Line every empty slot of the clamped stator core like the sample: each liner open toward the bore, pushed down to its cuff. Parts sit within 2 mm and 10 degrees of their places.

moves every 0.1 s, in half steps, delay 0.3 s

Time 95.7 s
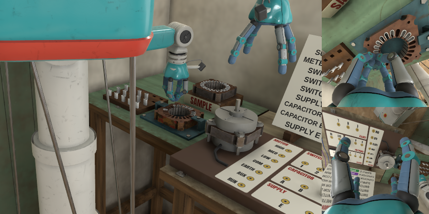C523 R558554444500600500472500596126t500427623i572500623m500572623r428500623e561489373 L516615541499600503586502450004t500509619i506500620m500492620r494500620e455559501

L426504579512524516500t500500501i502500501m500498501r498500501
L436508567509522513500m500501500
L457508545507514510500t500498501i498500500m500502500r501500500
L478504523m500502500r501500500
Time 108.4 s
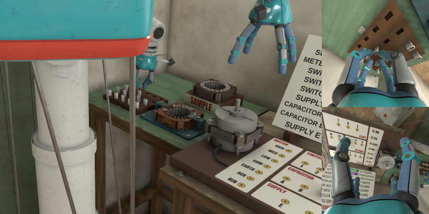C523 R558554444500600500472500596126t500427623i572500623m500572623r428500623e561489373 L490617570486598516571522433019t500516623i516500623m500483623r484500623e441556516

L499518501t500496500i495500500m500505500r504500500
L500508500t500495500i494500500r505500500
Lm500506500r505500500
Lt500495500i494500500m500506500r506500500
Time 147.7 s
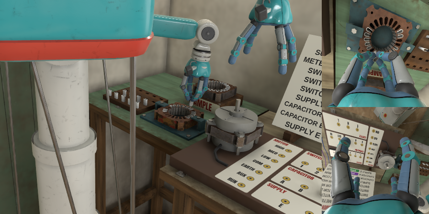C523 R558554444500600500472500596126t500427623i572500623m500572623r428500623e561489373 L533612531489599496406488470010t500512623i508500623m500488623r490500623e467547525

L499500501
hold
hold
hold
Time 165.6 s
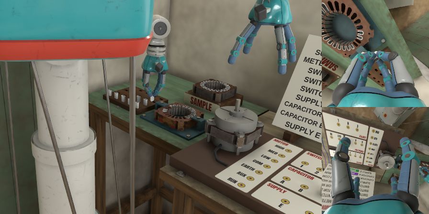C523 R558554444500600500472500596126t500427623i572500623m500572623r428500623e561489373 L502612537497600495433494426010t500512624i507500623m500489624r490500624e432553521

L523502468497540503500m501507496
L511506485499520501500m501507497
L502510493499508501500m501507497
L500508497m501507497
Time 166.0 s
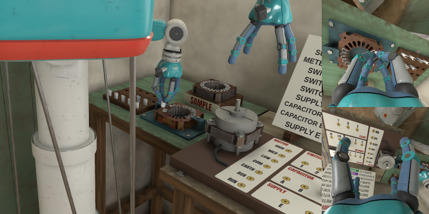C523 R558554444500600500472500596126t500427623i572500623m500572623r428500623e561489373 L510612526490599497406489467010t500512624i507500623m500489623r490500624e443551525

Lm501507496
L500500500m501507496
Lm501507496
Lm501507497
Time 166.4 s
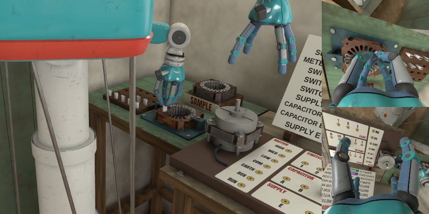C523 R558554444500600500472500596126t500427623i572500623m500572623r428500623e561489373 L511614524489599497404488473010t500512624i507500623m500489623r490500624e445552525

Lm501507497
Lm501507497
Lm501507497
Lm501507497
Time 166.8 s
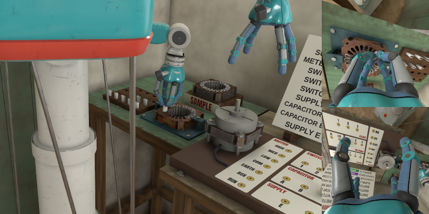C523 R558554444500600500472500596126t500427623i572500623m500572623r428500623e561489373 L511615524489599497404488473010t500512624i507500623m500489623r490500624e445552525

Lm501507497
Lm501507497
L497498500501498499500t500494496i495500497m502509495r509500495
L499500496510492491500t500489493i488500493m502516490r517499490
L500500494516486482500t500484490i480500487m502524484r524500484
L499502496512488486500t500483490i479500486m502525483r525500483
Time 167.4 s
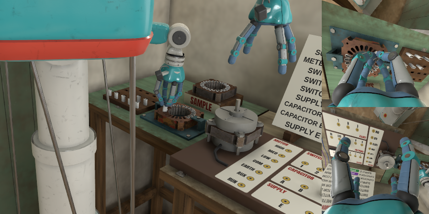C523 R558554444500600500472500596126t500427623i572500623m500572623r428500623e561489373 L511615524489599497405488473010t500512624i507500623m500489624r490500624e445552524

L499504499m502525483
L500506500i481500487m502524483
L500506500m502524483
L496512498m502524483
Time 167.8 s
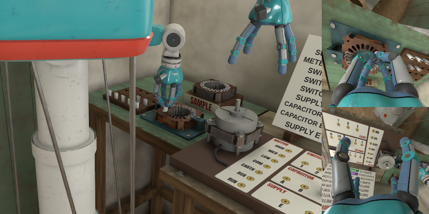C523 R557554444500600500472500596126t500427623i572500623m500572623r428500623e561489373 L511615524497600504406499465008t500511623i505500622m500490623r491500623e441553522

L494518497m502524483
L493522498t501482489i480500486m502526482r526499482
L494524500t501480488i477500484m502528479r528500479
L493522501t501478486i475500481m502531476r531500476
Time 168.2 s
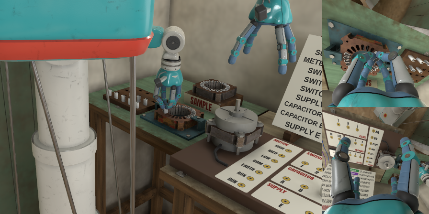C523 R558554444500600500472500596126t500427623i572500623m500572623r428500623e561489373 L511617524498600504406499465007t500511623i505500622m500490623r491500623e441553522

Lt501478484i474500479m502532474r532500474
Lt501478484m502532474
Lt501478484i474500480m502532474
Lm502532473
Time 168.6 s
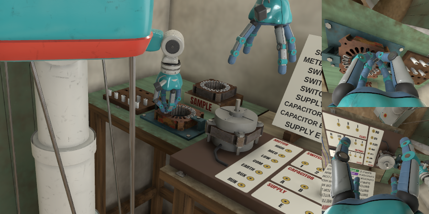C523 R558554444500600500472500596126t500427623i572500623m500572623r428500623e561489373 L512620524498600505406500465007t500511623i505500622m500490622r491500623e441553521

Lt501478485m502532474
Lt501478485m502532474
Lt501478485i475500481m502532474r532499474
Lt501478485m502532474r532499474
Lt501478484m502532473r532499474
L493508498t501483489i480500487m502526482r526499482
L494502500t500494497i493500496m501510495r510500495
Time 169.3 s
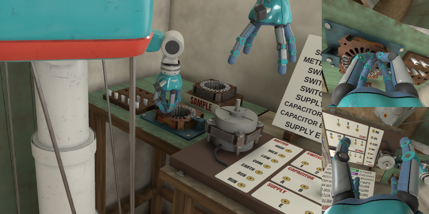C523 R558554444500600500472500596126t500427623i572500623m500572623r428500623e561489373 L512620524498600505406500465007t500510622i505500622m500490622r491500623e441554521

L497498500t500501500i501500500m500499500r499500500
L497496500t500502500i502500500m500498500r498500500
L497494500t500503500i503500500m500497500r497500500
L497482500499504499500r498500499
L497470503496508498500i502500499m500498499r498500499
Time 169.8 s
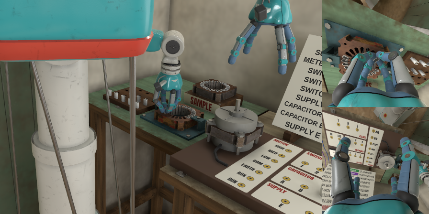C523 R558554444500600500472500596126t500427623i572500623m500572623r428500623e561489373 L512620524498600504406499465010t500512623i507500622m500489623r489500623e441554521

L496470504494510497500t500500499
L496478501493506495500t500496500i497500501m500504500r504500500
L497488500496482496500i498500502m500503501r504500501
L499494501499454499500m500504501
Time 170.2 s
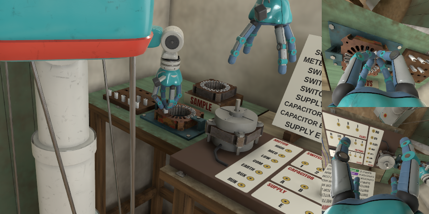C523 R558554444500600500472500596126t500427623i572500623m500572623r428500623e561489373 L511616524498600503405499468015t500515623i509500622m500486623r487500623e440553522

L499498499500430500500t500496500i495500500m500505500r505500500
L499500499500418500500t500496501i495500500m500506500r506500500
L499502499500424500500t500496500m500506499r506500499
L499504499500438500500t500495500m500507499r506500499
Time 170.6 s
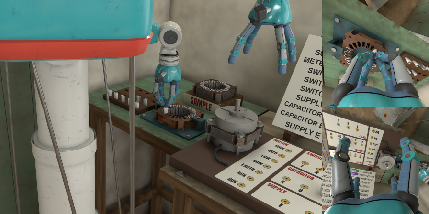C523 R558554444500600500472500596126t500427623i572500623m500572623r428500623e561489373 L511614524501600500414501449008t500511623i508500624m500489624r490500624e438553521

L497504500500464500500t500497499i495500498m500504498r504500498
L497504500t500494497i491500495m500509496r508500496
L497508500m500509495r509500496
L496512498t500494497
